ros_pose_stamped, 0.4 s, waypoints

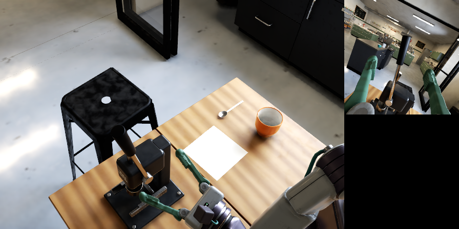R 497 43 385, 83 -54 14, -56 -80 23, 100. Camera 457 393 1021, 5 -63 -78, -100 -10 2
pose: {position: {x: 0.4973, y: 0.0426, z: 0.3850}, orientation: {x: 0.647, y: -0.113, z: 0.694, w: 0.296}}
gripper: {position: 0.0996}

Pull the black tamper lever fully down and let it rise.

finished: true
